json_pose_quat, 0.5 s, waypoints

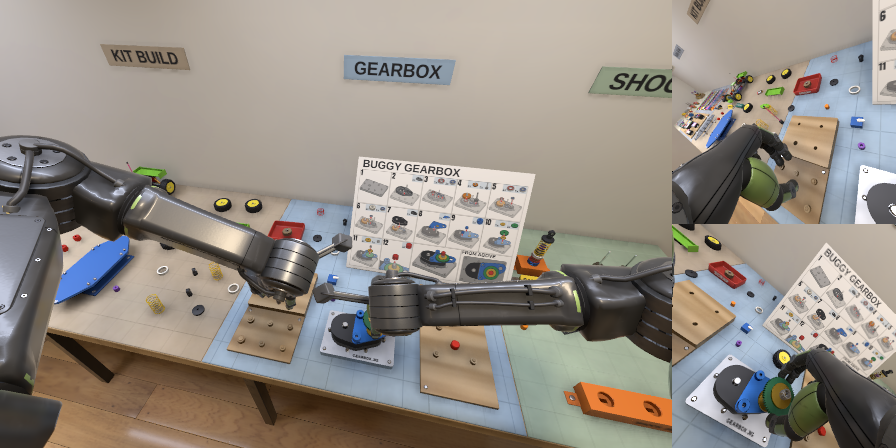R 441 4 100, -1 0 -100, 100 0 -1, 51, tips 15 13 125, 24 78 125, 6 78 126, -10 42 56, -22 42 51. L 430 194 128, 0 -2 -100, -68 -73 2, 27, tips 15 -26 124, 24 -68 125, 6 -68 125, -10 -40 66, -22 -39 59. Base. Camera 107 18 624, 74 16 -65, 21 -98 0
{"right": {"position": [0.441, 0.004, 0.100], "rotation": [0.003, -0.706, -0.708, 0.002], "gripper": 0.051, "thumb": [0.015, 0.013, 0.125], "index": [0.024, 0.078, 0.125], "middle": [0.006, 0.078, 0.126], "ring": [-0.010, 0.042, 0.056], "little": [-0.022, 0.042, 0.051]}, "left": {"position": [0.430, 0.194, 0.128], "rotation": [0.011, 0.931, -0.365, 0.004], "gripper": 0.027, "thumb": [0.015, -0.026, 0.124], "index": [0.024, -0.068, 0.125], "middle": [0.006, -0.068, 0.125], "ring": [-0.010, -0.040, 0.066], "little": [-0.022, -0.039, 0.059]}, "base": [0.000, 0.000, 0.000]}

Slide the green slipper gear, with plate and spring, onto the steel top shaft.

{"right": {"position": [0.441, 0.004, 0.089], "gripper": 0.036, "thumb": [0.015, 0.025, 0.123], "index": [0.023, 0.072, 0.125], "middle": [0.006, 0.073, 0.125], "little": [-0.021, 0.041, 0.052]}, "left": {"rotation": [0.010, 0.931, -0.365, 0.003], "thumb": [0.016, -0.026, 0.124], "little": [-0.021, -0.039, 0.059]}}
